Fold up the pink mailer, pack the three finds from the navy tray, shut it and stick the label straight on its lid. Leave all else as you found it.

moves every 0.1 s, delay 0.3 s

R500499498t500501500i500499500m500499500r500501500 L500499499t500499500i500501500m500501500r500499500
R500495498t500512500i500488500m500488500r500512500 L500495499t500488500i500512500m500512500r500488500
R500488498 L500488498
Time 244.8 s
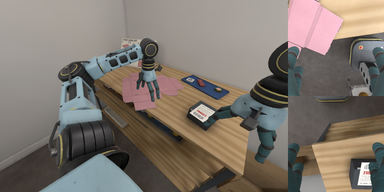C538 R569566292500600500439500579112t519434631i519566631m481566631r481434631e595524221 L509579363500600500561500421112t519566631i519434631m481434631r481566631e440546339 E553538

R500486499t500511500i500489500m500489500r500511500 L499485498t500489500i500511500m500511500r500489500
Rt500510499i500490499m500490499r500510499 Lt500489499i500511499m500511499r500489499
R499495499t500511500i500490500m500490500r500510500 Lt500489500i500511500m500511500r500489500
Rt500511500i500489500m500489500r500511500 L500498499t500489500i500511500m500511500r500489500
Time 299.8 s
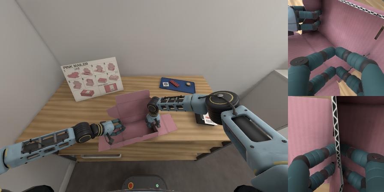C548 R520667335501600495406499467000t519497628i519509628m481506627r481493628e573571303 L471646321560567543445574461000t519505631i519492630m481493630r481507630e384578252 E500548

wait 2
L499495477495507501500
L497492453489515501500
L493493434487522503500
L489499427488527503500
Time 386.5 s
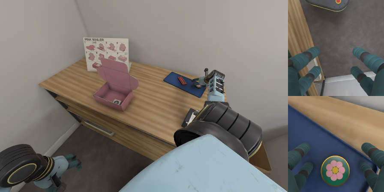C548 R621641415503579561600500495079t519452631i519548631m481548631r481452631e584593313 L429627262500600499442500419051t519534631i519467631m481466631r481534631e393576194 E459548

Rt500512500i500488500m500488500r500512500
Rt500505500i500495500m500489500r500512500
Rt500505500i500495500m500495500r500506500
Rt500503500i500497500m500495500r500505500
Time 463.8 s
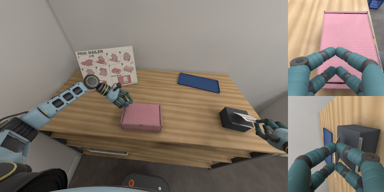C548 R646611306525545586488589456000t519495631i519507631m481505631r481492631e585613205 L483615342574567496494501400000t519505630i519492630m481493630r481507630e398581282 E508548

Rt500502499
Ri500496498
R496498503502499500500
R488494512506496499500
R476486527512492497500e498503506 Lm500504499
R462476541519488495500e496505510
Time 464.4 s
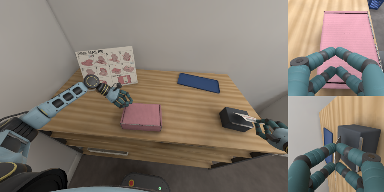C548 R645610307525545586488589457000t519494631i519507631m481505631r481492631e585613205 L483615342574567496494501400000t519505630i519492630m481493630r481507630e398581282 E508548

R448464552527485493500e494506514
R436452557535485494500e490508518
R427439557542488495500e488510522
R424431551546493499500e485510525
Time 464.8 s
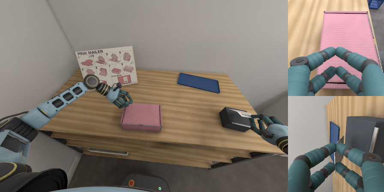C548 R635604318517528594496596472000t519494631i519507631m481505631r481492631e584614208 L483615342574567496494501400000t519505630i519492630m481494631r481507630e398581282 E508548

R426427542547500504500t500502499e483510528
R432431532543507511500e482509531
R439444523535514519500e482508532
R442462519522517525500e482506533
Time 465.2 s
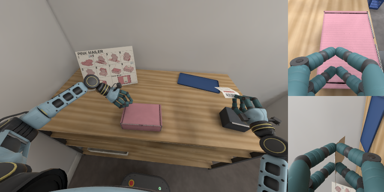C548 R611582336507481598500598519000t519494631i519507631m481505631r481492631e579617215 L483615342574567496494501400000t519505630i519492630m481494631r481507630e398581282 E508548

R441486518506518529500e483504533
R432511519489514529500e480502535
R418532516474508526500e478501533
R402547510461499520500e479499531 Lm500503498
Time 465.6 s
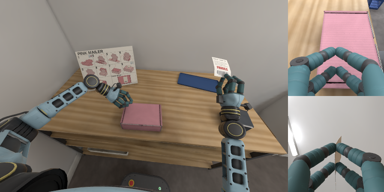C548 R595567342527455585487586549000t519494630i519507631m481505631r481492631e573620226 L483615342574567496494501400000t519505630i519492630m481494631r481507630e398581282 E508548

R388554499453489512500e480498529
R382555485450481503500i500497498e482497526
R383552470451475495500e484496523 Li500504499
R394546459455471489500e486496521
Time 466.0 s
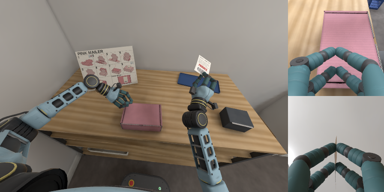C548 R569578348544489589466590527000t519494630i519507631m481505631r481492631e565620236 L483615342574567496494501400000t519505630i519492630m481494630r481507630e398581282 E508548

R410538453461470486500e488496518
R429531453468472486500t500501499e490496514
R448522459476477488500e492496511
R467515470484484491500e495497508
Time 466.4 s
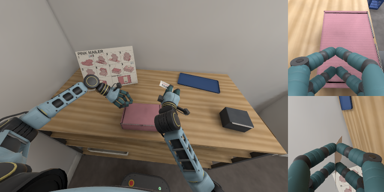C548 R531595339521536591471591470000t519494630i519508630m481505631r481492631e561619242 L483615342574567496494501400000t519506630i519492631m481493630r481507630e398581282 E508548

R484508482491491495500
R495503492
hold
Ri500496499
